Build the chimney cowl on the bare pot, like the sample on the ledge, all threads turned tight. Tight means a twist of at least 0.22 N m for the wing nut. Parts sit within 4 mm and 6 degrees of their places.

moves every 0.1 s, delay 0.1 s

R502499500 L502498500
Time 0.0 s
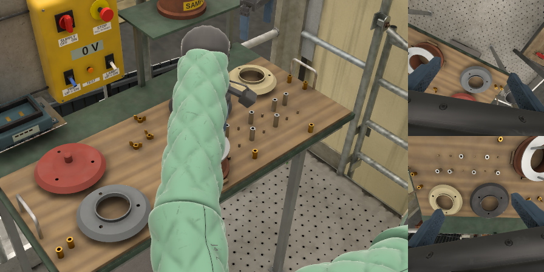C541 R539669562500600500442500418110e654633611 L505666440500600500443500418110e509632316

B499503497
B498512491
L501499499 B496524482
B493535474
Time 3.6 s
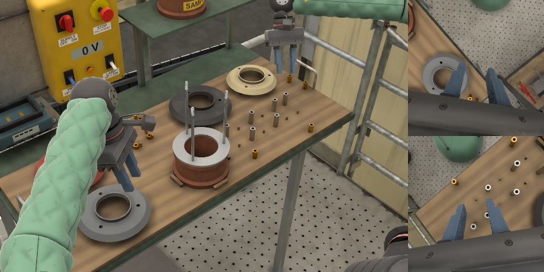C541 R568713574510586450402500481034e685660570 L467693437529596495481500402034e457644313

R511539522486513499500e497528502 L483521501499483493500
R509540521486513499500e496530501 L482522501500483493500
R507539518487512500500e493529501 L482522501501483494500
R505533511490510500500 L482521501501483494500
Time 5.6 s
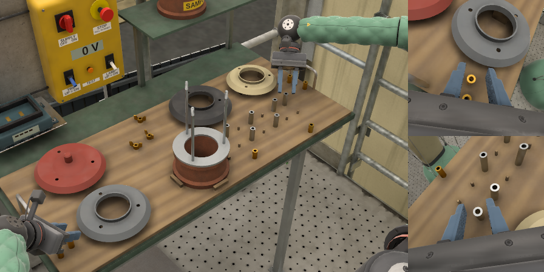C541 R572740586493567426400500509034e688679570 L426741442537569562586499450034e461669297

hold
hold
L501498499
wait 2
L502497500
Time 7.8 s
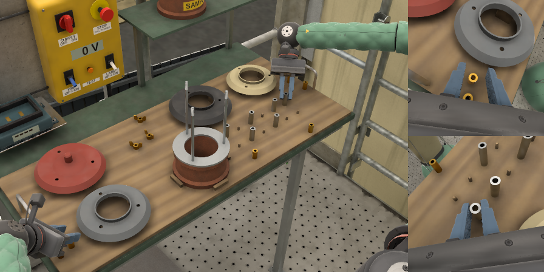C541 R572746585493566426400500509015e687682570 L425742441536568564587500451034e461670297

hold
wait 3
R501489500
R501479499
R500476497e494489501
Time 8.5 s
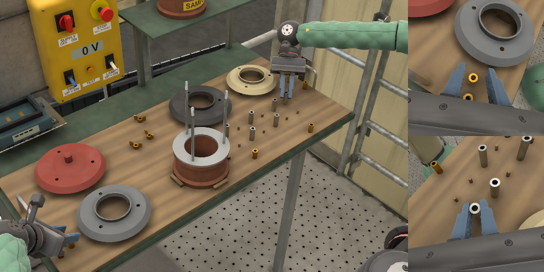C541 R572743585493566426400500509015e687681570 L425742442536568564587500451034e461670297

R498479494500501500500e494491501
R492475485500503500500
R486471476500504500500
R482465470500505500500
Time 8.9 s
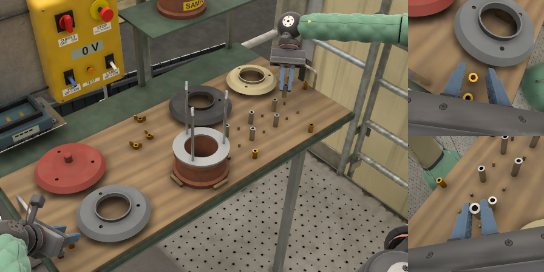C541 R569733581491567426401500512015e689677570 L425742441536568564587500451034e461670297

R479464467500506500500
R478465466500506500500e493487501 Le496499509
R477465466500506501500e489485501
R478466466499506501500
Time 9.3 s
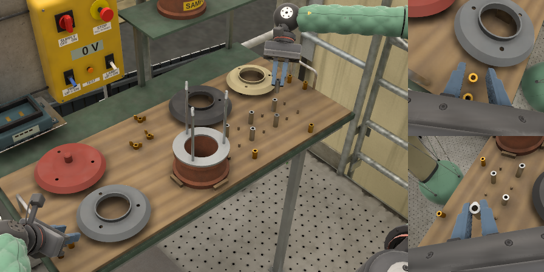C541 R560718567485567427402500520015e689671570 L425742441536568564587500451034e461670297

R478466466499506500500
R476466465500506500500
R476468466500506501500e482488501
R475468465499506501500e482485500
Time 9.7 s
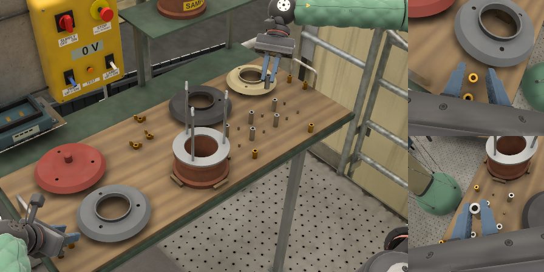C541 R549705552479567429404500529015e687665570 L425742441536568564587500451034e461670297

R475467464499506500500
R476470465500505500500
R474469464500505501500
R474470464500506501500e475485499
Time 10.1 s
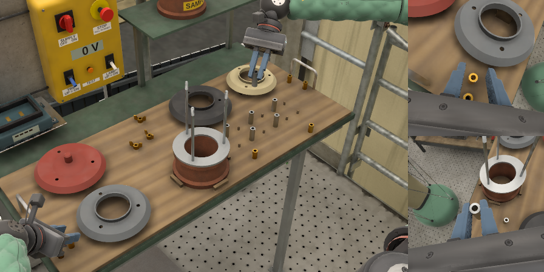C541 R538692537473567431407500536015e681658570 L425742441536568564587500451034e461671297

R474471464499506501500e474482498
R474472463499506500500
R473475463500506500500
R477479468500505501500
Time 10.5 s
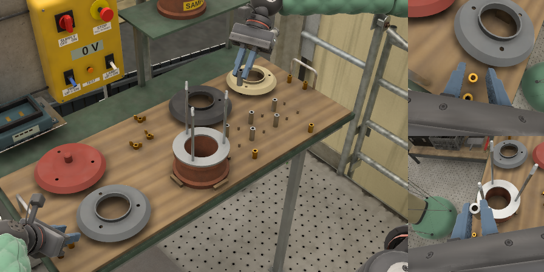C541 R526680521467567433410500544015e672650569 L425742441536568564587500451034e461670297

R482485473500504501500e476489496
R489493484
R496500493
R501502499
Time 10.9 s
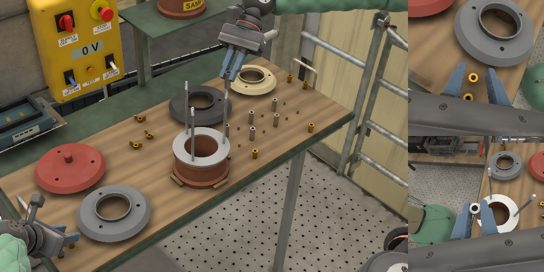C541 R518676511464567435413500548015e664644567 L425742441536568564587500451034e461670297

hold
hold
hold
R501500499
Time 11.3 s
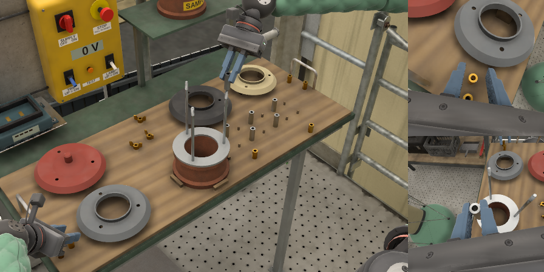C541 R518676511464566435412499548015e664645567 L425742442536568564587500451034e461670297

R501502498500501500500
R501503498
R501504499
R501504500
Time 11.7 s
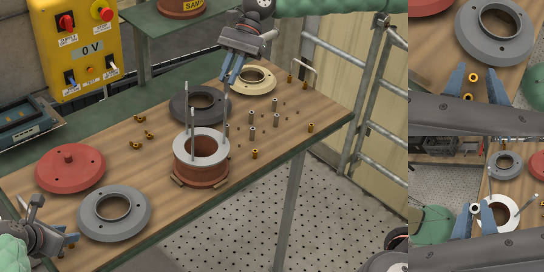C541 R518678511463567435413500549015e664645567 L425742441536568564587500451034e461670297

R502504500
R502502500
hold
hold
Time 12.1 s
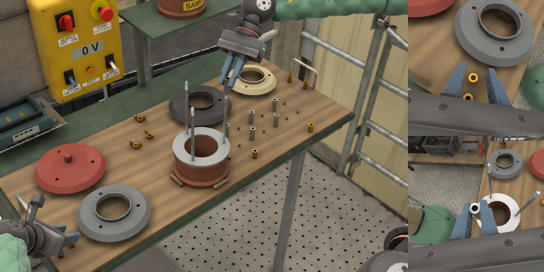C541 R518680511463566435413500549015e664646568 L425742441536568564587500451034e461670297

R501509500
R501521500
R502532500e494518503
R502537500e495519503
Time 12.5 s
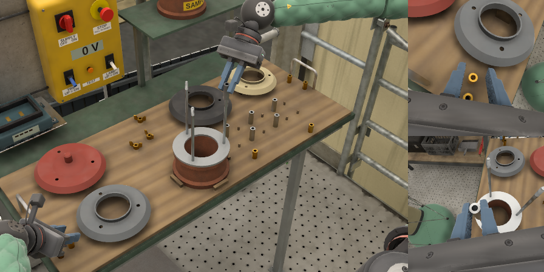C541 R518684511463566435413499549015e663649568 L425742441536568564587500451034e461670297

R502554500e492524503
R501545500e491522502
R501539500e493521502
R501540499e493522502
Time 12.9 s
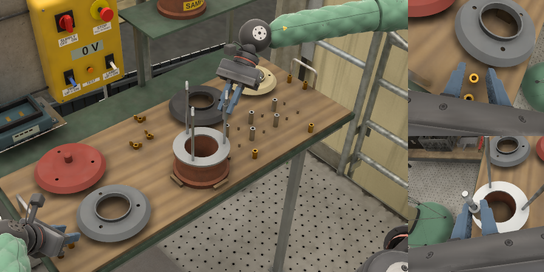C541 R518703511463566435413500549015e663656569 L425742442536568564587500451034e461670297

R501539499e491522501
R501536499e490520500
R501527500e492517500 Le496501507
R501517500500500500516e492512500
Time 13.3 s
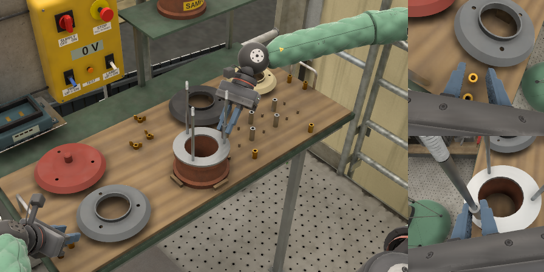C541 R518720511463566435413500549015e662664570 L425742441536568564587500451034e461671297

hold
R501502499
hold
hold
